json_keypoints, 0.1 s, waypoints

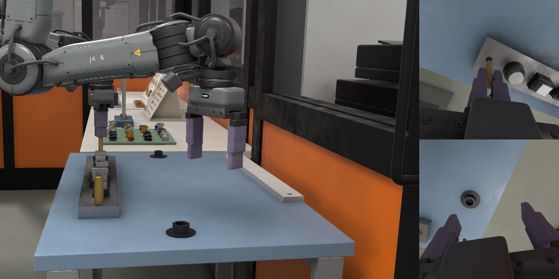R 331 -376 152, 0 0 -100, 51 -86 0, 94. L 131 222 98, 0 0 -100, 26 -97 0, 11. Base. Camera 144 -1240 333, 20 97 -17, 98 -20 3
{"right": {"points": [330.3, -376.2, 271.9, 301.5, -327.6, 151.7, 359.8, -425.3, 152.1]}, "left": {"points": [131.4, 221.9, 218.2, 135.4, 206.8, 98.2, 127.3, 236.7, 98.1]}, "base": [0.0, 0.0, 0.000]}

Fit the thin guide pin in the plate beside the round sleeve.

{"right": {"points": [329.6, -376.0, 271.6, 300.9, -326.7, 151.7, 358.9, -424.6, 151.5]}, "left": {"points": [132.0, 222.0, 214.2, 134.8, 212.4, 94.2, 129.8, 231.8, 94.2]}, "base": [0.0, -0.1, 0.000]}
